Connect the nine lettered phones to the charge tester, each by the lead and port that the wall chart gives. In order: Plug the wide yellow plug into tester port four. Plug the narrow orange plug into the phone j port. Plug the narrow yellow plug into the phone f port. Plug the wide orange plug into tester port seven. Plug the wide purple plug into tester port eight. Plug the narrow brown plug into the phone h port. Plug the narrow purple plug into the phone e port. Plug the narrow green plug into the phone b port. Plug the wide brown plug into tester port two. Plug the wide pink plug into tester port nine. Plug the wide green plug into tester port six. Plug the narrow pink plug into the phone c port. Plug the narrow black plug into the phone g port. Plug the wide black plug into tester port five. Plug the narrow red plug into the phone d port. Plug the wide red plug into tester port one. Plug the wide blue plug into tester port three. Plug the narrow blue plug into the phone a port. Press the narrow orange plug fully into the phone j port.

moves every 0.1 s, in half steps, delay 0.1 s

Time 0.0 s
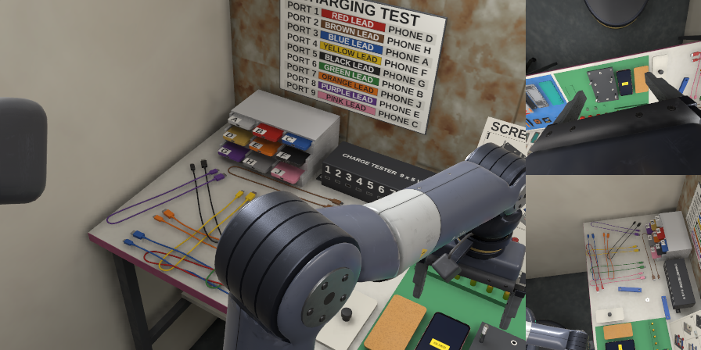C537 R568666398500600501411499546110e505586345

hold
B501502500
B505509498
B510518497
R497500504 B515527496
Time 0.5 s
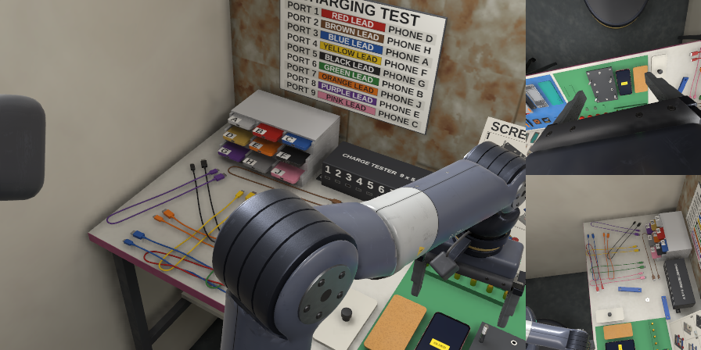C537 R567666401500600501411499546110e503586349

B520534494
B523540492
B526547492
B529552491
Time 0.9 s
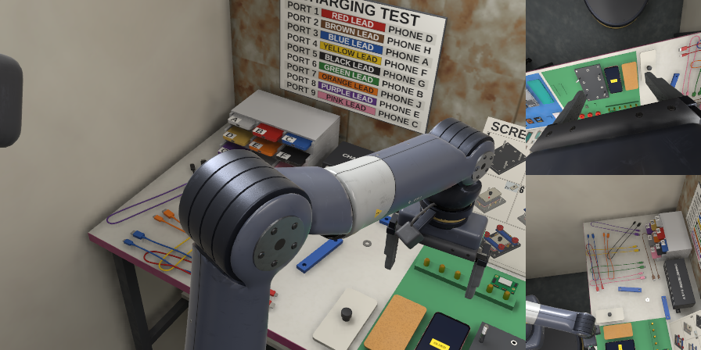C537 R557666417500600501412499548110e493586365

B532556490
B533558490
B533559490
B532557490
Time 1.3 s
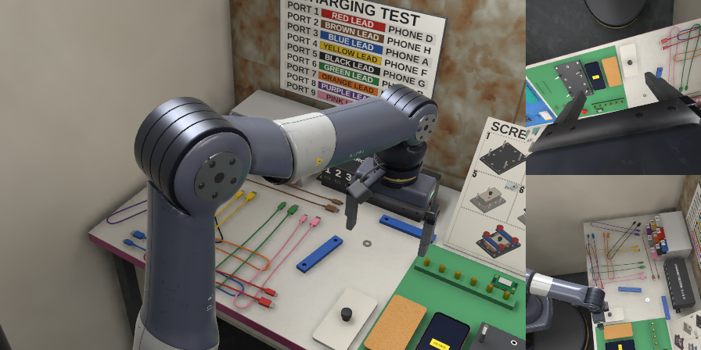C537 R544666439500600501414499551110e478586389

B532555490
B530552490
B527548491
B524543492
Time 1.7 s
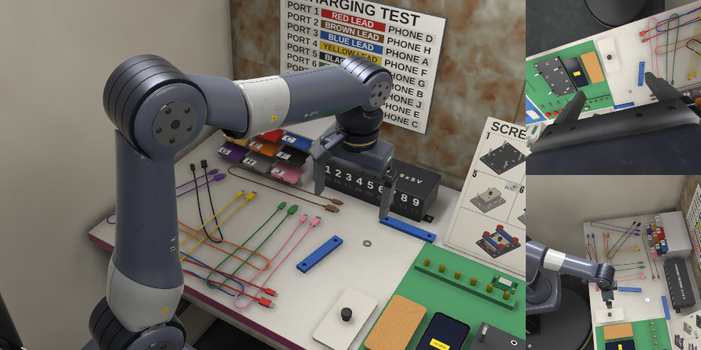C537 R534666459500600501415500553110e466586412

B520535494
B515526496
B511519497
B506510498
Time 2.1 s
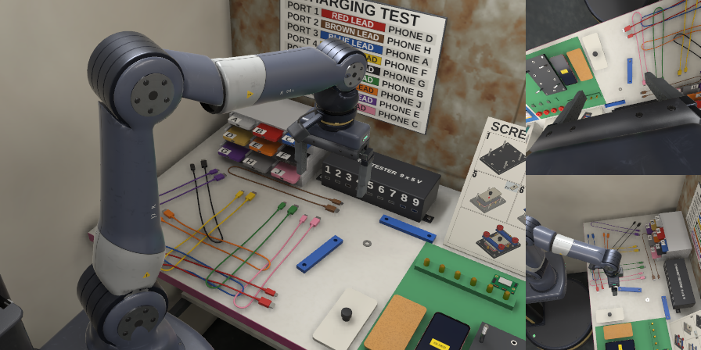C537 R528666471500600501416500555110e460586424

hold
hold
hold
hold
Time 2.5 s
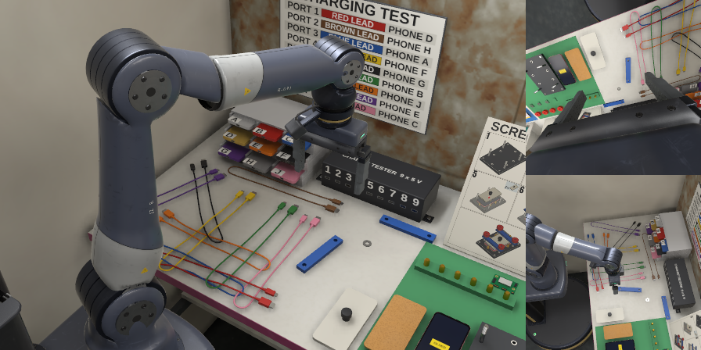C537 R528666471500600501416499555110e460586425

R490500515500500500460
R481502534502500498460
R473516553502500498460
R465534564504500497460
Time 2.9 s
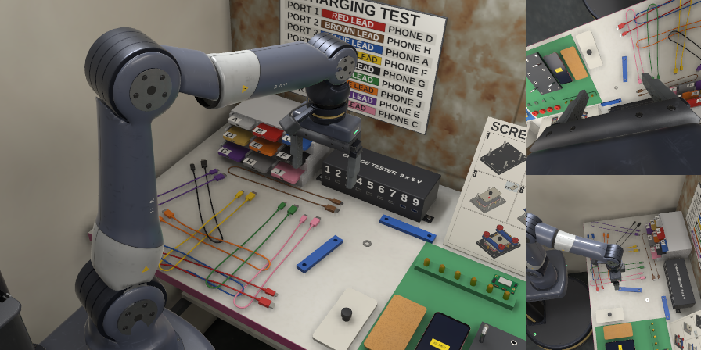C537 R524667478501600501416500555091e459586427

R463552570506500497460
R463560570506500497460
R465566568506500497460
R465566566509500495460
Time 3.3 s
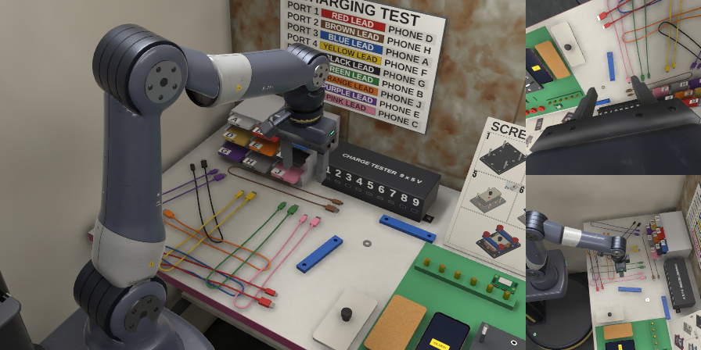C537 R516680494503600505416500555055e461587433

R465568566509500495468
R467568564509500495500
R467570566509500495500
R467568564509500495500
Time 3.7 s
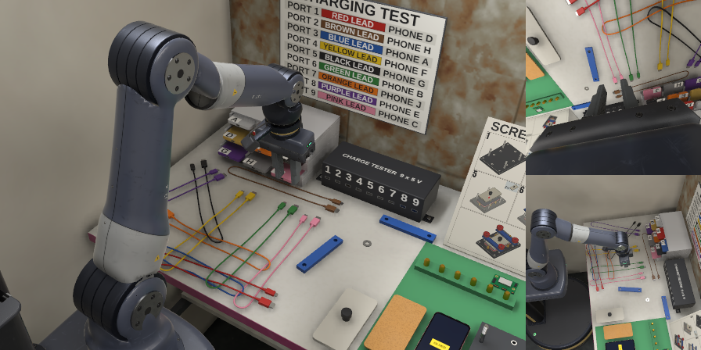C537 R509695508507599511417500555023e463591443

R465570566509500495500
R467566564509500495500
R467566564509500495500
R465568566506500497500
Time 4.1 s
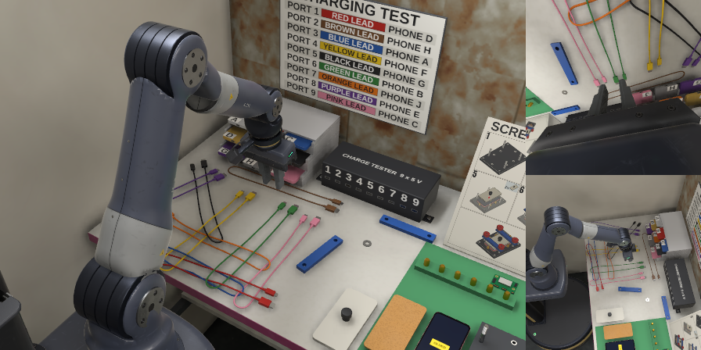C537 R501711523511598516417500555023e465597456

R465564568506500497500
R465560568507500495500
R463548568506500497500
R463536568506500497500
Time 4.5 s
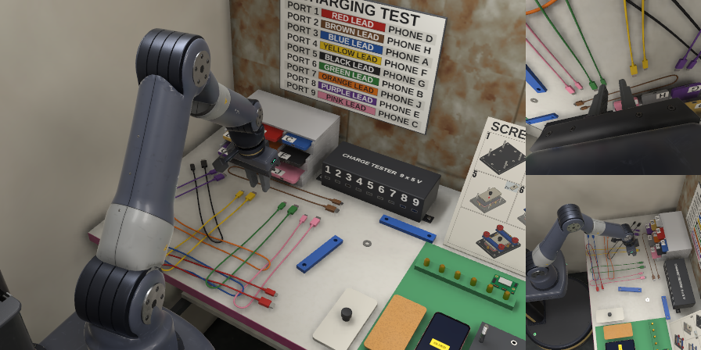C537 R493724538513597520417500556023e464606470

R471528553
R482522530
R494512513
hold
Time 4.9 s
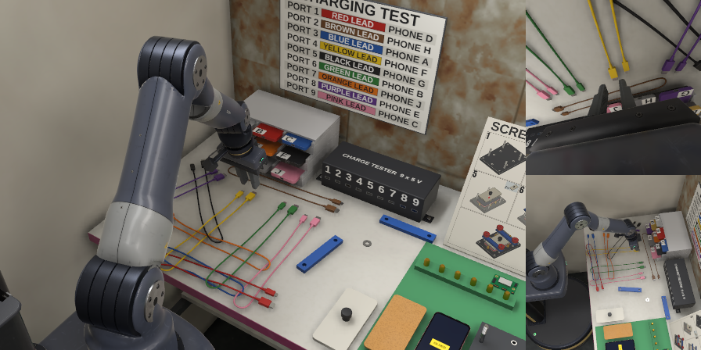C537 R488729547515597521417500556023e462612477

hold
R501498496
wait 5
R501498496
hold
hold
hold
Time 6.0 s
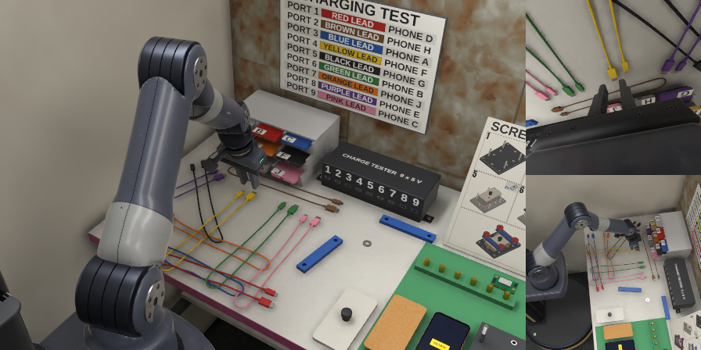C537 R489729546515597521417500556023e462612477

R499516496
R497536494500502500500
R497538494
R499528496
R500522498
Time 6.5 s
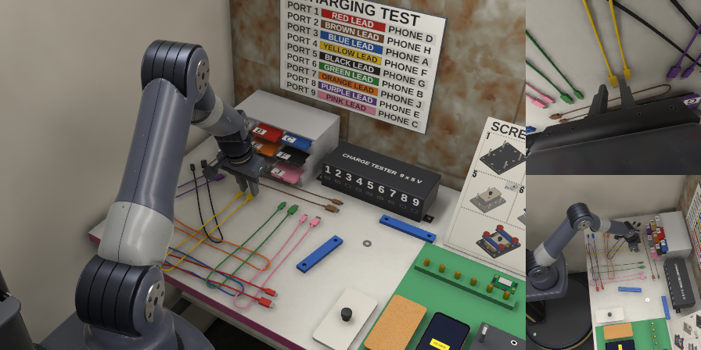C537 R488736545515597521417500556023e463615480

R500516498
R500508498
R500502498
R500500498
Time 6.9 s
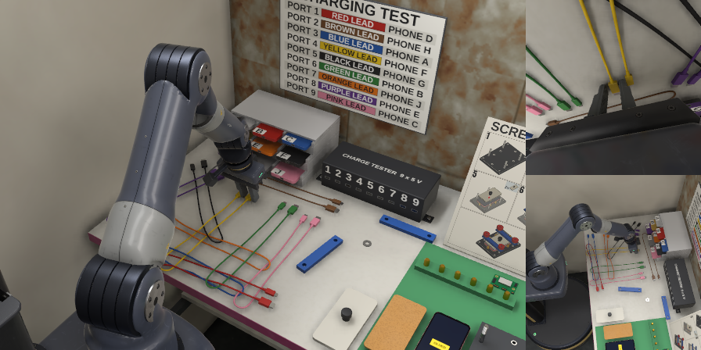C537 R488739545515597521417500556023e464617481

R500502498502500500477
hold
hold
hold
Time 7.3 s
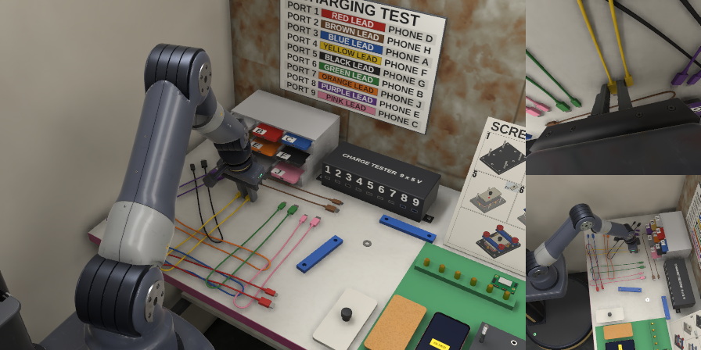C537 R488740546515596522417500556015e464617481

hold
hold
R504482497
R511464495
R529450492
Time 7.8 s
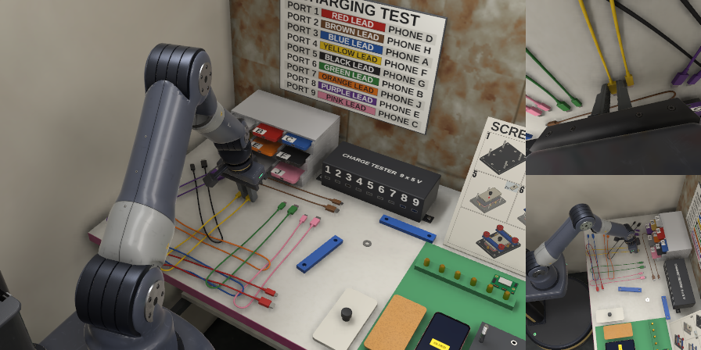C537 R489737545515597522417500556015e464615479

R554448489
R576462486
R589480481
R595492480
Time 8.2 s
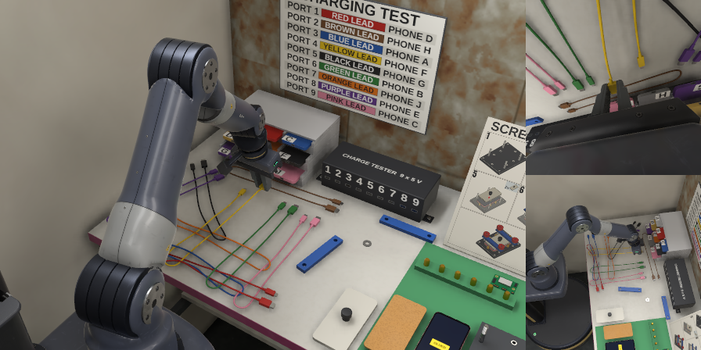C537 R502729543514597522417500556015e471612474

R597496480
R595500482
R597502482
R595502480500498500500
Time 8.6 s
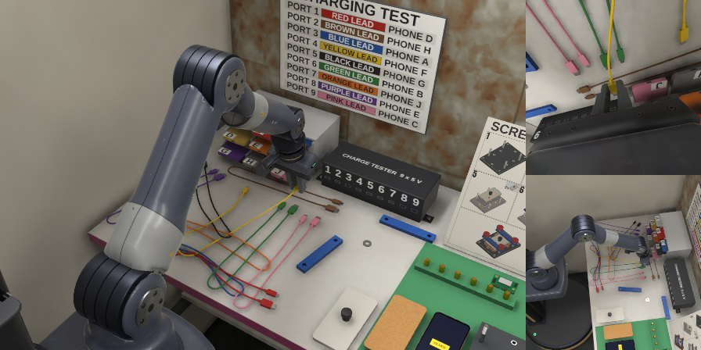C537 R523728539514597522417500556015e482616472

R595500480
R591502484500500498500
R582506487
R559514494
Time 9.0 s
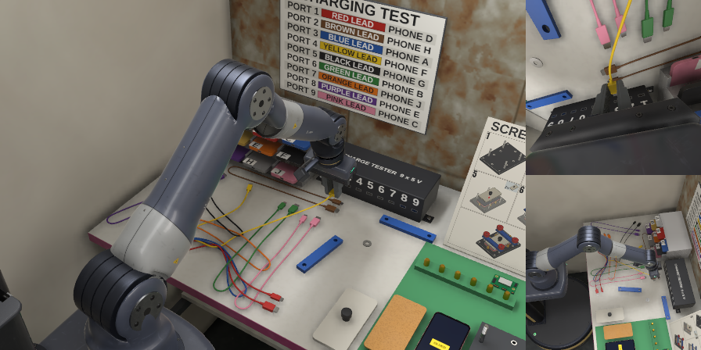C537 R544729536514597522417500556015e492623470

R534520502
R516514502
hold
hold
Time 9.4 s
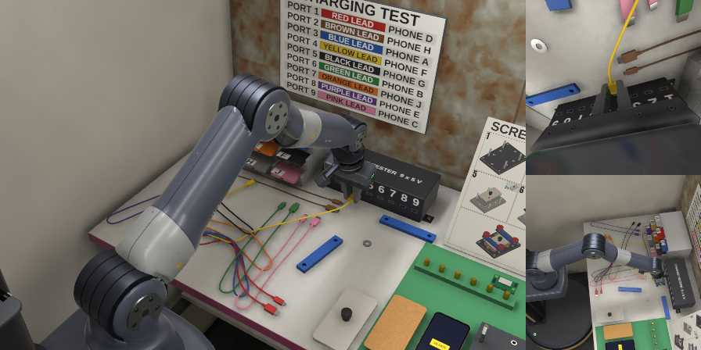C537 R551733536515597522417500556015e495627471

hold
R498498500
hold
hold
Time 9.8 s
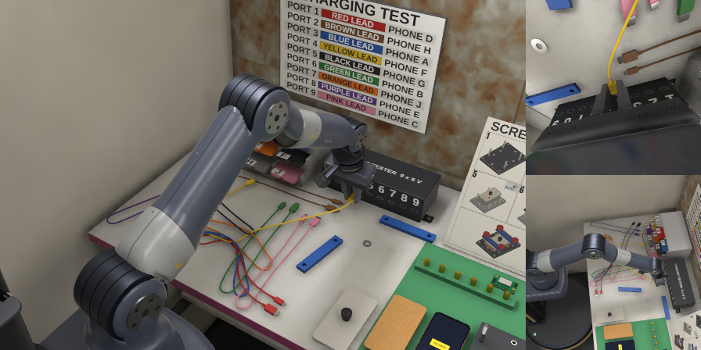C537 R550733536515596522417500556015e495627471

hold
hold
R500498500
R502498502
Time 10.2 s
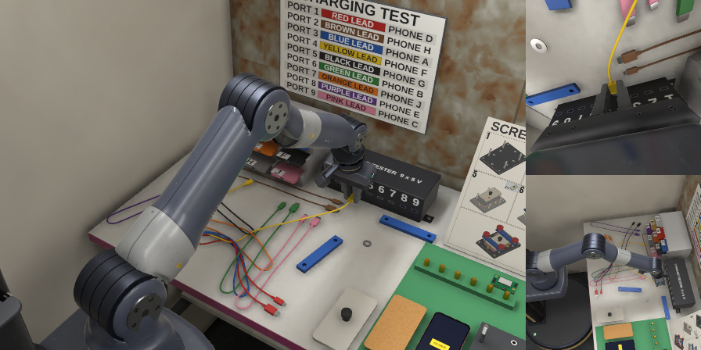C537 R550733536515596522417500556015e495627471

R503500506500500502500
R503500508
R503500508
R503498508
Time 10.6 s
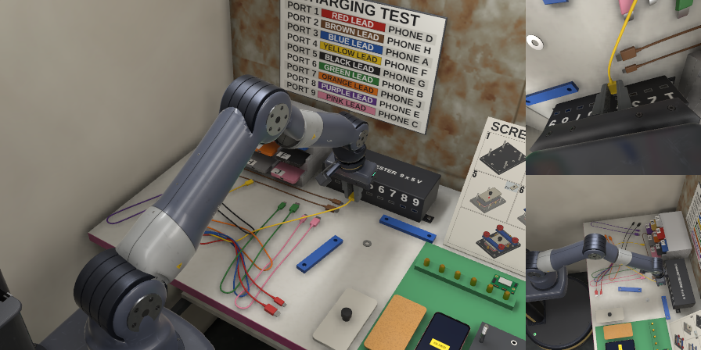C537 R551733538514597522417499556015e496629472

R505498509
R507498509
R505498509
R507498509
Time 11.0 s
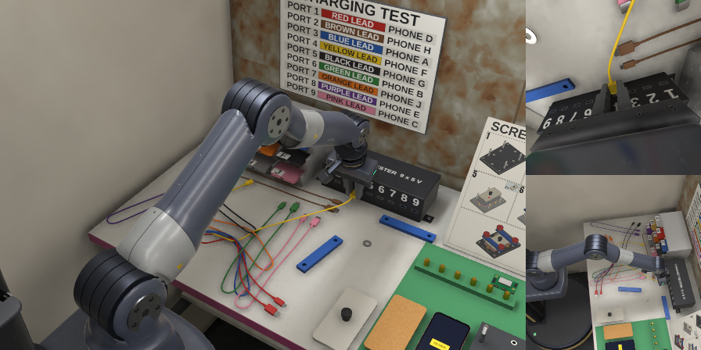C537 R552733540514597521417499556015e496631473

R509498511
R509498511
R510500513
R512500516
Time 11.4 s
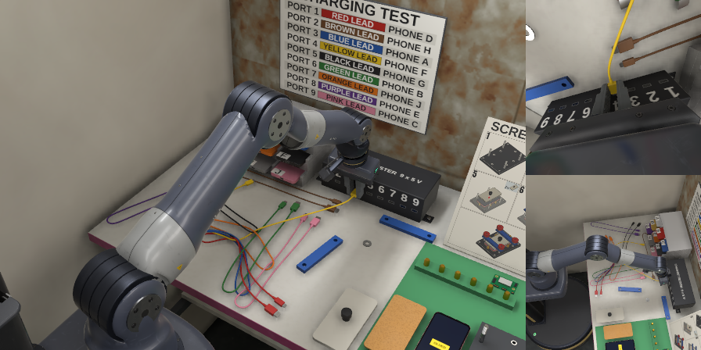C537 R553733540513597520417499556015e497633474

R509498511
hold
R505500505
R502500502
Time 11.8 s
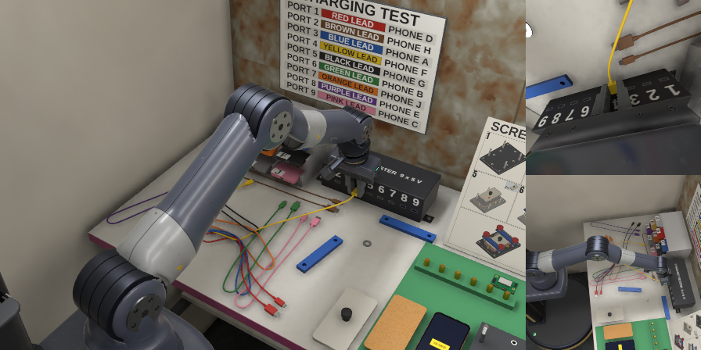C537 R553733541513597520417499556015e497633474

R500498498
R498498498
hold
hold
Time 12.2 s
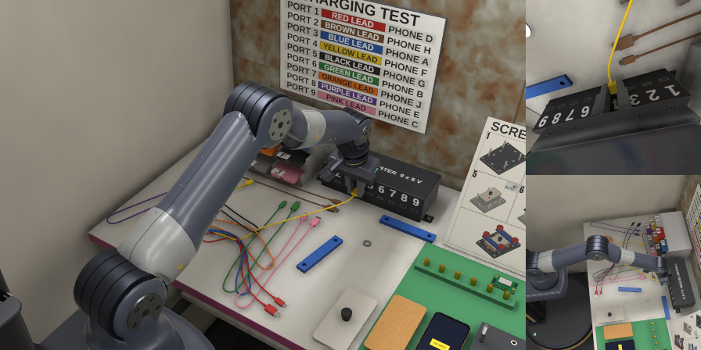C537 R553733541514597522417500556015e497632474

hold
hold
hold
hold
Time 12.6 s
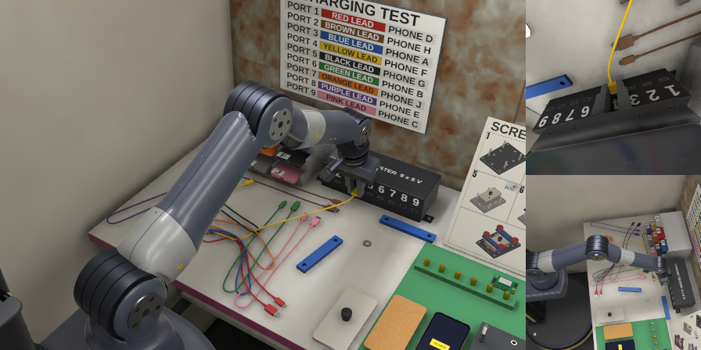C537 R553733541514597522417500556015e496632474

R498498498500498500510
R498498498500498500504
R494488497
R491472495
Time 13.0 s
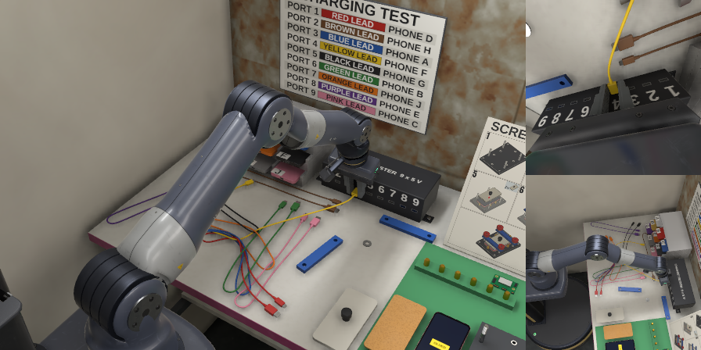C537 R553733541514597522416500555019e496631474

R467466494500492500500
R429476491500478500500
R401486489500464500500
R391494488500454502500
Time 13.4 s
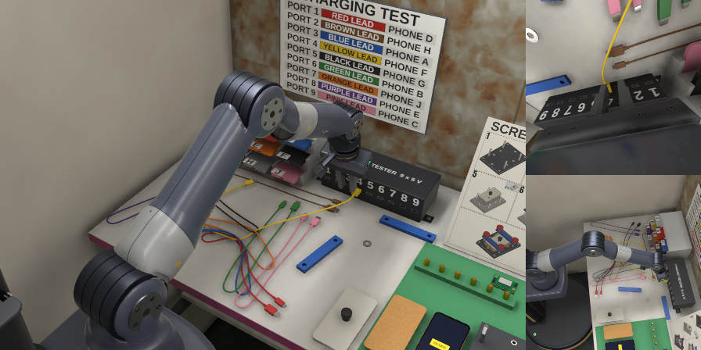C537 R542727540511597523411500545019e489621471

R391498486500448502500
R387500485500444500500
R387498487500440500500
R391498488500438502500
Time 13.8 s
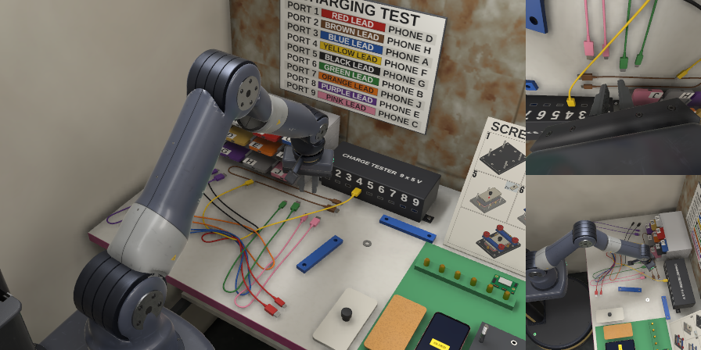C537 R517727537502597526400500506019e480612469

R389500485500436502500
R391500484500438502500
R391500484500436502500
R389498483500436500500
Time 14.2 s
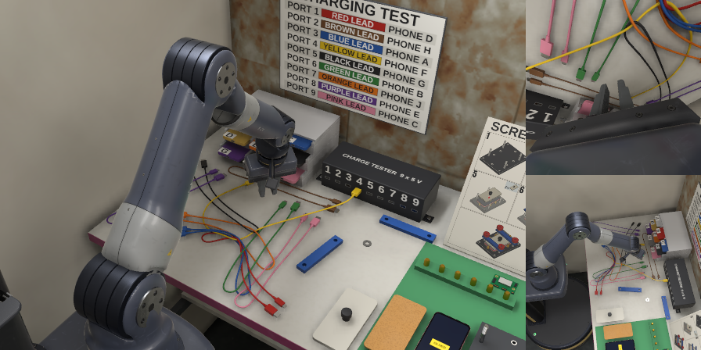C537 R493727534489597523409500459019e471608469

R391500484500438500500
R391498484500438502500
R391500484500442502500
R391500484500446502500
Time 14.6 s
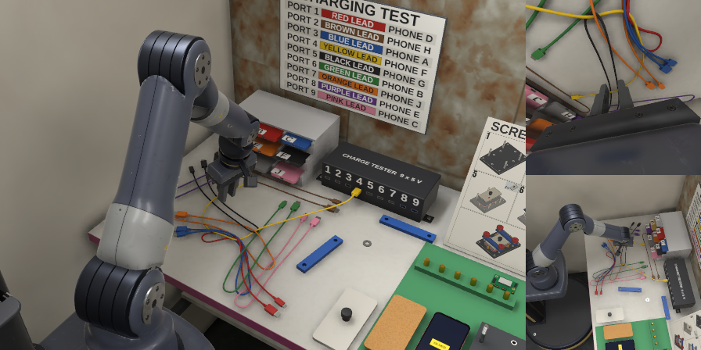C537 R468727531480597516438500422019e461605470

R395498482500452502500
R397498483500456502500
R415506487502466500500
R443516490502482500500
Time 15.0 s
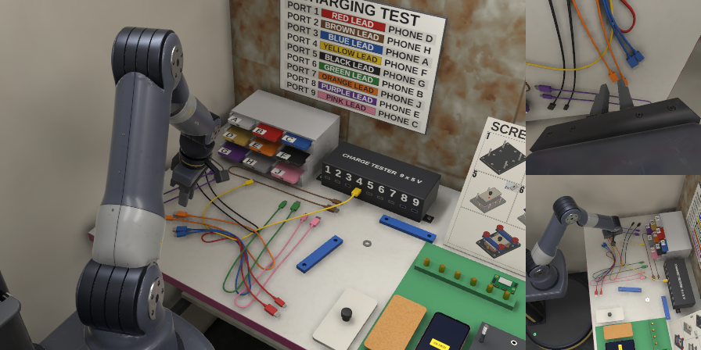C537 R445727528476597508470500405019e451604471

R471516494500494502500
R488508496
hold
hold
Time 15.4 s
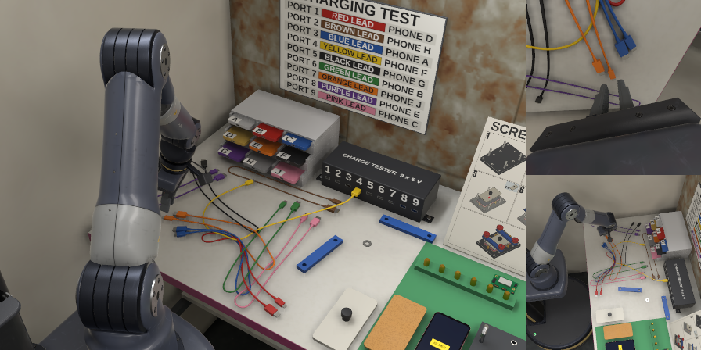C537 R439730527475597506474500403019e449605473

hold
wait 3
R502498500
hold
R502500498
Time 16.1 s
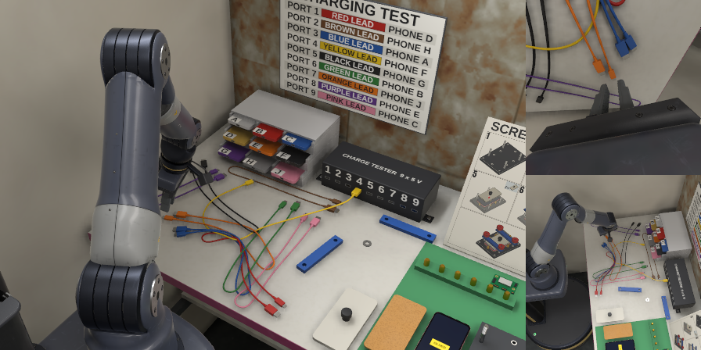C537 R440730527475597507474500403019e449605473

hold
hold
R494516499497500490500
R490532501496500481500
R488536502496500483500
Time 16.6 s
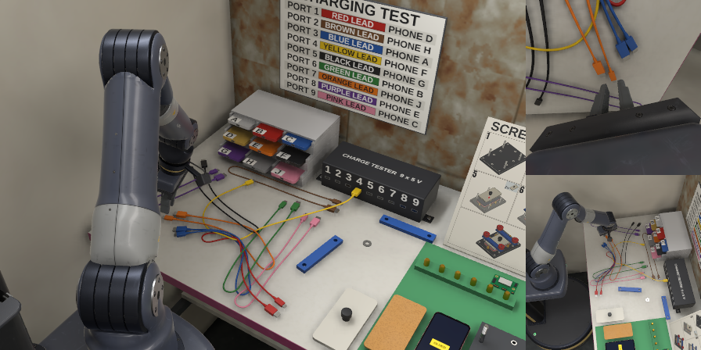C537 R438734528482598505474500403019e446607475

R494528501497500490500
R498522498
R502516498500500498500
R509508495
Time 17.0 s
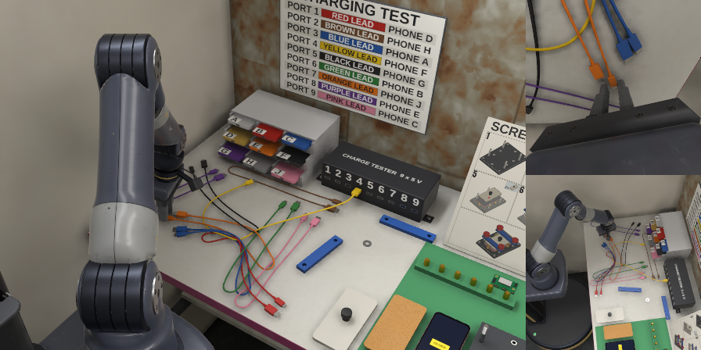C537 R438739528486599503474500403019e444610478

R517500494
R515498494
R509500495
hold
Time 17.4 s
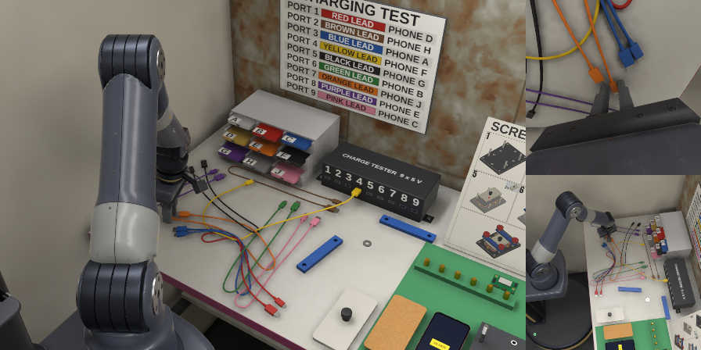C537 R440740527487599504474500403019e446610478

R502502498
R500502498500500500481
hold
hold
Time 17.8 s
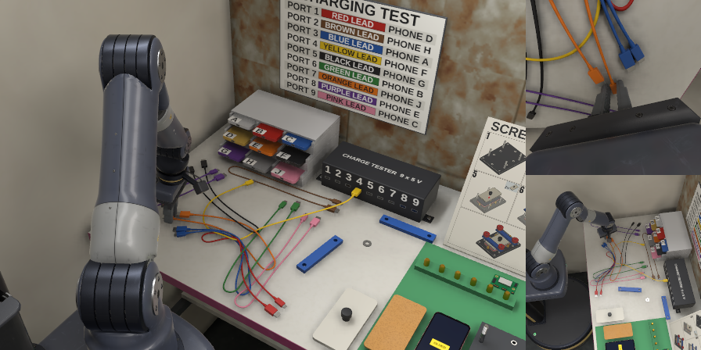C537 R440740527487599504474500403011e446610479

R501500496
hold
hold
R504482499
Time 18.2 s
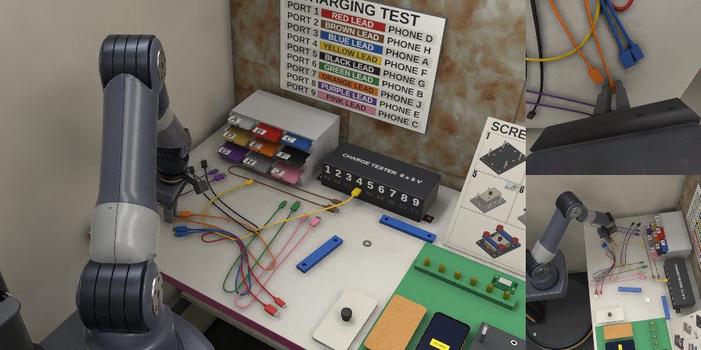C537 R440740527487599504474500403011e446610478

R512462502500504500500
R533448510500524500500
R554448517500546500500
R566462523500556500500
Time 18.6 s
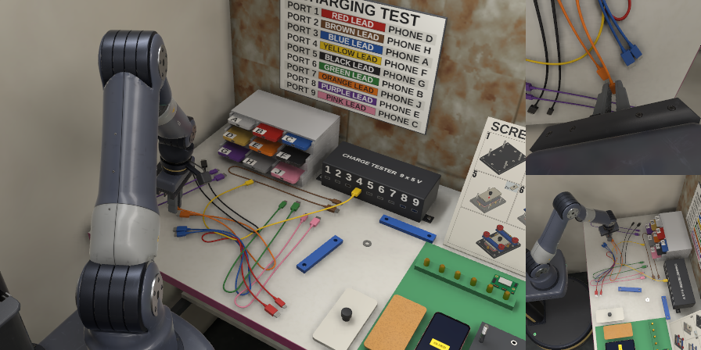C537 R447730530487599506457500410011e449606473

R570482523500560500500
R570492523500562498500
R568496523500562498500
R564498522500562498500
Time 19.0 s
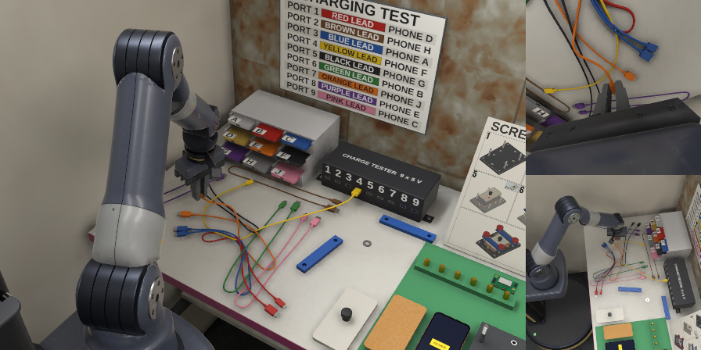C537 R462728535491599511421500439011e455606473

R562500520502562500500
R560498520502562500500
R560500518500562498500
R562502518500562498500
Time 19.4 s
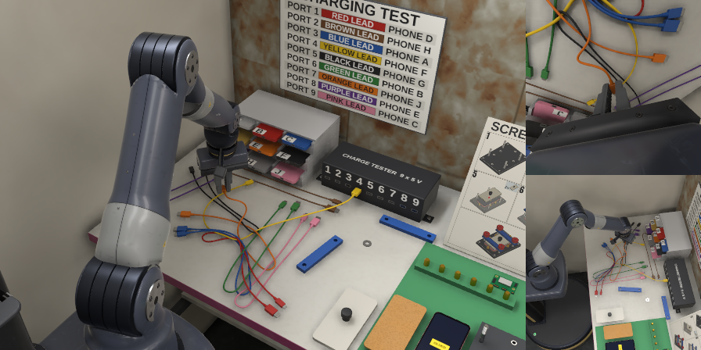C537 R476728540497599513402500482011e461609475

R564500520500562500500
R568502521500562500500
R572504522502562498500
R576508522502560498500
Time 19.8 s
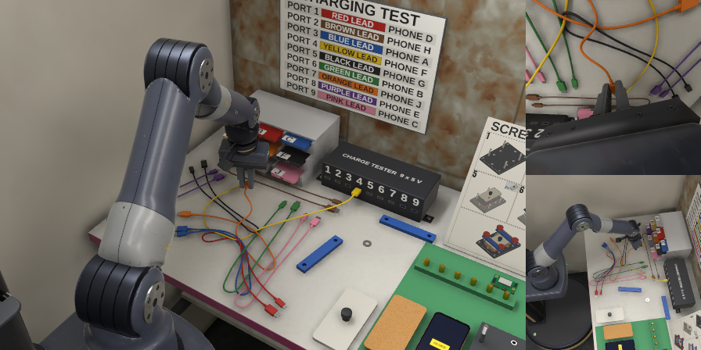C537 R490729545504599513404500529011e466614478

R576512524500554498500
R558520522500536500500
R534524517500516500500
R515516510502506498500
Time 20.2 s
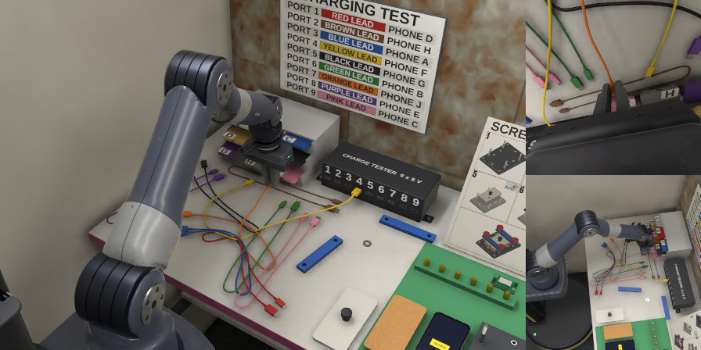C537 R503734550507599511416500555011e472622482

hold
hold
hold
hold
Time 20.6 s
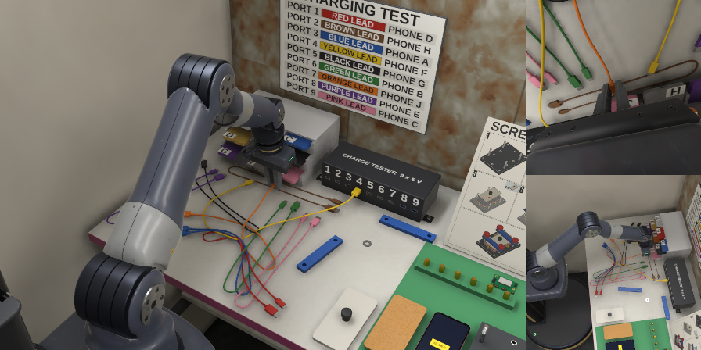C537 R504734550508599512417500555011e473622482

R502498500
R504498503
R505498507
R507498509500500502500
R507498507
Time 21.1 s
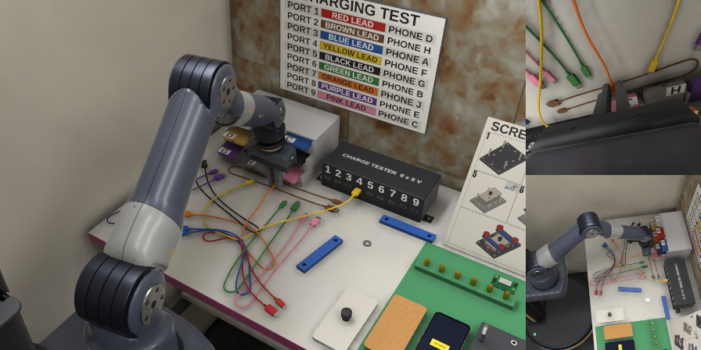C537 R504734552508599512417500555011e473624483

R507498507500500500500
R505496509
R505498509
R507496509
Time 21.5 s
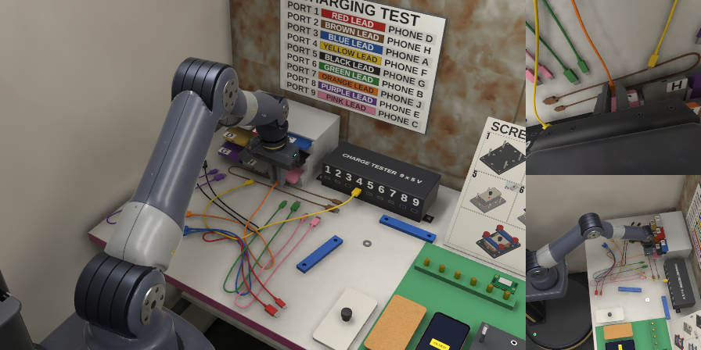C537 R506734553507599511417500555011e474626484

R509496511
R511496511
hold
R504496503
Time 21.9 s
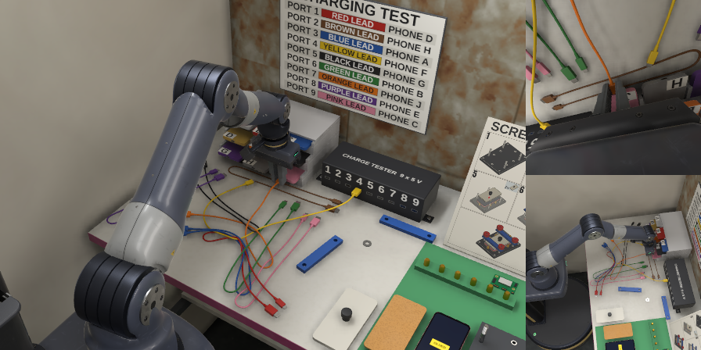C537 R506734555506599510417500555011e474627485

R500496498
R501496496
hold
hold
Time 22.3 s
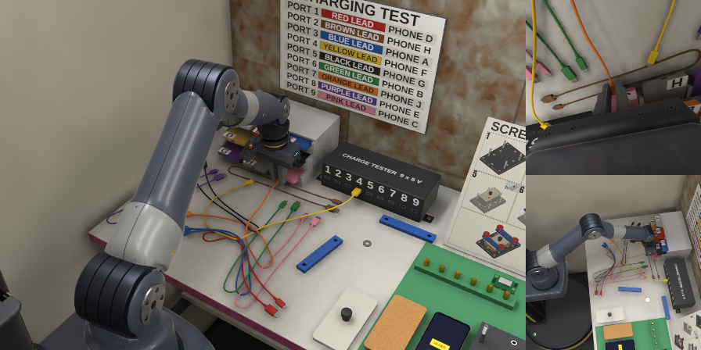C537 R506734554507599512417500555011e474626484

R498498498
hold
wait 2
R499498496
hold
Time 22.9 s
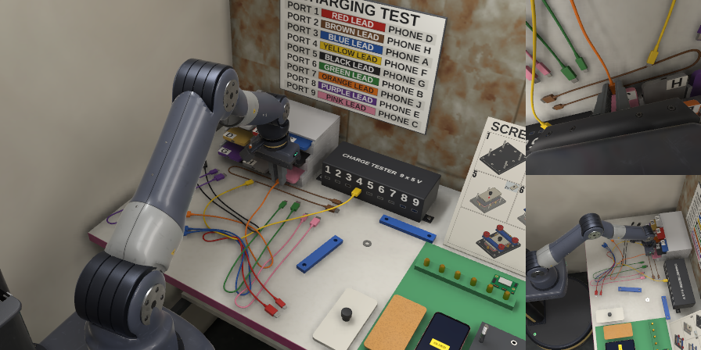C537 R506734554507599512417500555011e474626484

hold
hold
R500496498500500500510
R500496498500500500505
hold
